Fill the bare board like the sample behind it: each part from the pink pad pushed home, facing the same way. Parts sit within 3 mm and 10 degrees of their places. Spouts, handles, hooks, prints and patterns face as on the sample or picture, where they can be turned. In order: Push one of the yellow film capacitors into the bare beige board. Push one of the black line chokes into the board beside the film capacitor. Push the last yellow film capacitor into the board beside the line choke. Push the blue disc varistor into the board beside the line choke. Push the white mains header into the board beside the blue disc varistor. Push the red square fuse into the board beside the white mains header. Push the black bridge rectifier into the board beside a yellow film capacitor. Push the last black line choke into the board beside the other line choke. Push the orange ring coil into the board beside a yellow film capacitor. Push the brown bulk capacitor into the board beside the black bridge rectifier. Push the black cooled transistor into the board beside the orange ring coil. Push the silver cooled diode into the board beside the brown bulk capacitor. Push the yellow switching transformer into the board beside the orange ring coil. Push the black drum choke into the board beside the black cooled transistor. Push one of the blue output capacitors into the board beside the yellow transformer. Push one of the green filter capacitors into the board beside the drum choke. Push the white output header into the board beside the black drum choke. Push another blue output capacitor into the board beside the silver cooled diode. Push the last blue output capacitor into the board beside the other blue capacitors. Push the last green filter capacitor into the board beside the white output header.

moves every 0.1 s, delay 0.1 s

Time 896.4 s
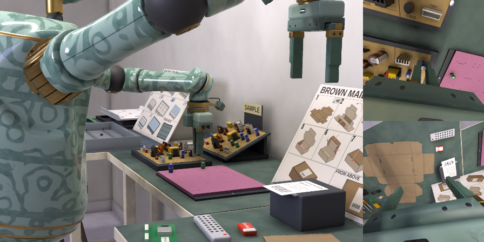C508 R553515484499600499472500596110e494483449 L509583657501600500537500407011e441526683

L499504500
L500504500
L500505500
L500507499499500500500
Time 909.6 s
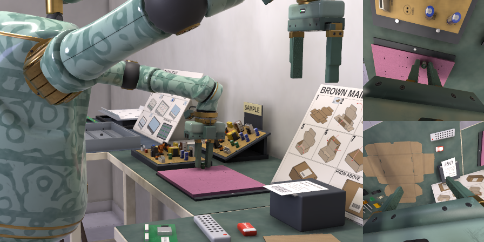C508 R553515483499600499472500596110e494483449 L512587631495600496593506536020e455523674

L500500500500500500480
hold
hold
hold
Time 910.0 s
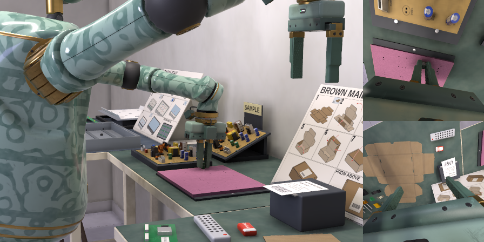C508 R553515484499600499472500596110e494483449 L512588632495600497593505536010e455523674

L498499499
L498497499
L498494499
L499492499
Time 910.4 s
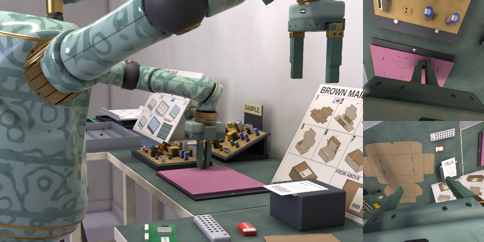C508 R553515484499600499472500596110e494483449 L512588632496600497593505536010e455523674

L499491499
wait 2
L499489499
L499488499
L499487499
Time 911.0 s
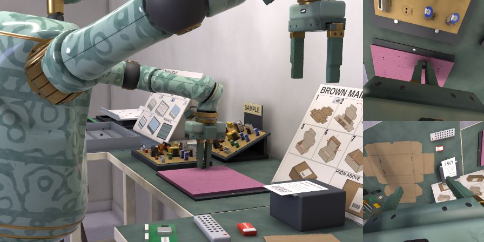C508 R554515484499600499472500596110e494483449 L512588632495600497593506536010e455522674

L499486499
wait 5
L499486499
hold
hold
hold
L498486499
hold
hold
hold
L499486498
hold
hold
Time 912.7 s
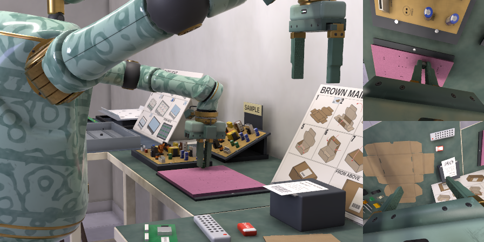C508 R554515484499600499472500596110e494483449 L512587632495600497593506536010e455522674

L498485499
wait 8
L499485498
hold
hold
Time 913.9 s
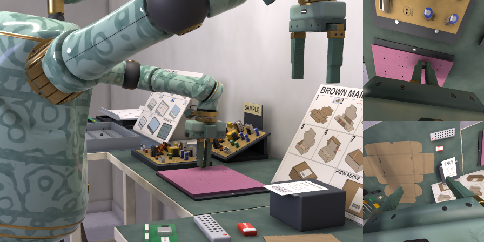C508 R554515484499600499472500596110e494483449 L512587632495600497593506536010e455522674

hold
hold
hold
L498485498
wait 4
L498485498
hold
hold
hold
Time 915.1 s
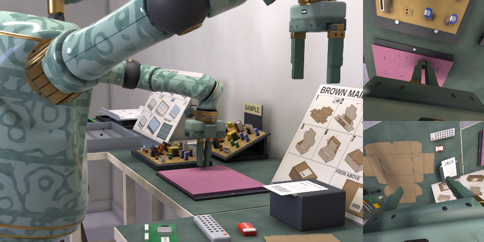C508 R554515484499600499472500596110e494483449 L512585631495600496593506536010e455521674

hold
L501500501
L501500501
hold
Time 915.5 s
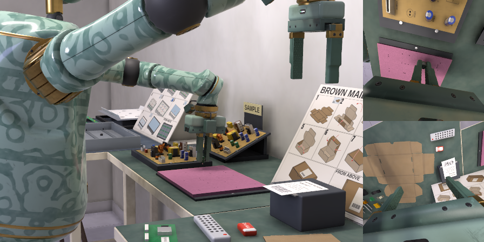C508 R553515484499600499472500596110e494483449 L512583631494600496593506536010e455520674

hold
hold
L500499500
hold
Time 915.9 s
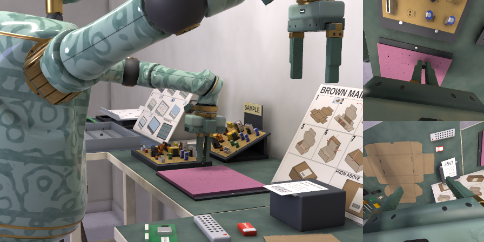C508 R553515484499600499472500596110e494483449 L512583631495600496593506536010e455520674

hold
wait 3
L498496501
L496493502
L490490508
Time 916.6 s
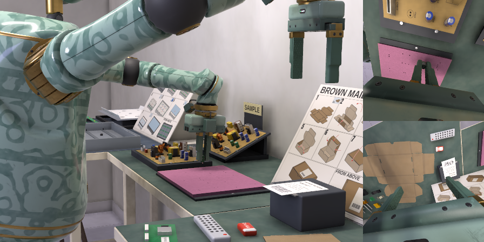C508 R553515483499600499472500596110e494483449 L511582632495600496593506536010e455519675

L483489515501500499500
L474493524501499498500
L467500529501499497500
L465506530501499497500
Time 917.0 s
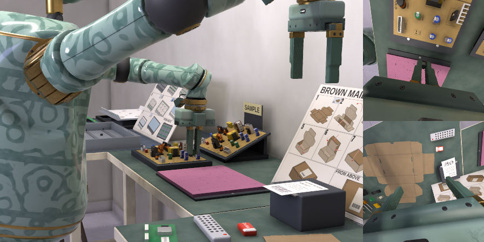C508 R553515483499600499472500596110e494483449 L501579641498600498593502537010e443518683

L469509527501499498500
L477508520501500499500
L486506512501500499500
L493503506
